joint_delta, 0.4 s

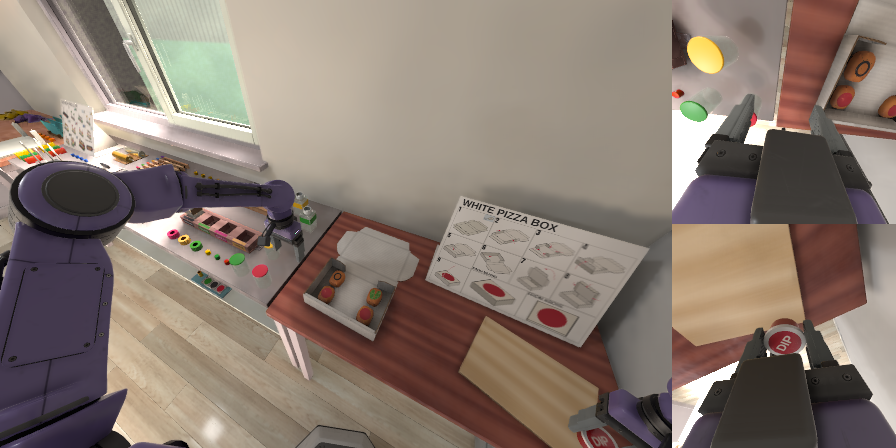R joints 165 29 -52 130 -3 -31 4, 227 -479 75, -9 12 -99, -68 -73 -3, 53. L joints 125 23 32 85 -28 -69 27, 570 211 132, 0 0 -100, -39 -92 0, 80. Torso joints 785. Base. Camera 132 10 667, 73 9 -68, 12 -99 0

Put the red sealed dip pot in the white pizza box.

R505488499502515487495499 L501501500501500500500500 T499 B500500500
